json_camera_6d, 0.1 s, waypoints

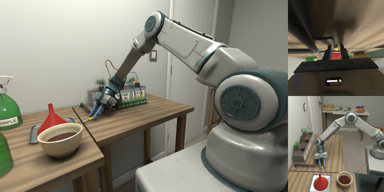R -250 101 631, -43 82 -37, 79 15 -59, 27. Base. Camera 1117, 0 -97 -24
{"arm": {"position": [-0.250, 0.101, 0.631], "rotation": [0.436, 0.546, 0.716, 0.790, 0.149, -0.594], "gripper": 0.027}, "base": [0.000, 0.000, 0.000]}

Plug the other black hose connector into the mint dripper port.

{"arm": {"position": [-0.250, 0.101, 0.631], "rotation": [0.436, 0.545, 0.716, 0.790, 0.149, -0.594], "gripper": 0.000}, "base": [0.000, 0.000, 0.000]}
